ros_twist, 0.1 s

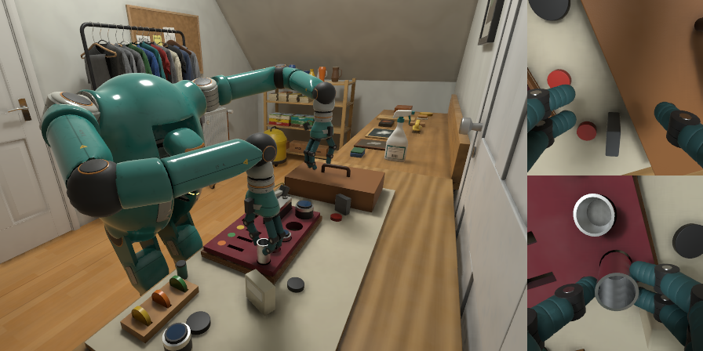R 474 -102 95, 0 1 -100, 97 -26 0, 23, tips 0 -21 145, 12 19 147, -12 19 146. L 458 331 164, 0 0 -100, 42 91 0, 62, tips 0 40 145, 12 -39 147, -12 -39 147. Base. Camera 775 -608 508, -47 80 -37, 87 50 -2

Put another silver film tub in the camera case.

right_twist: {linear: {x: -0.004, y: -0.003, z: -0.051}, angular: {x: 0.00, y: 0.00, z: 0.00}}
right_gripper: {position: 0.008}
right_thumb: {thumb_x: 0.000, thumb_y: 0.000, thumb_z: 0.000}
right_index: {index_x: 0.000, index_y: 0.000, index_z: 0.000}
right_middle: {middle_x: 0.000, middle_y: 0.000, middle_z: 0.000}
left_twist: {linear: {x: 0.000, y: 0.000, z: 0.000}, angular: {x: 0.00, y: 0.00, z: 0.00}}
left_gripper: {position: 0.063}
left_thumb: {thumb_x: 0.000, thumb_y: 0.000, thumb_z: 0.000}
left_index: {index_x: 0.000, index_y: 0.000, index_z: 0.000}
left_middle: {middle_x: 0.000, middle_y: 0.000, middle_z: 0.000}
cmd_vel: {linear: {x: 0.000, y: 0.000}, angular: {z: 0.00}}
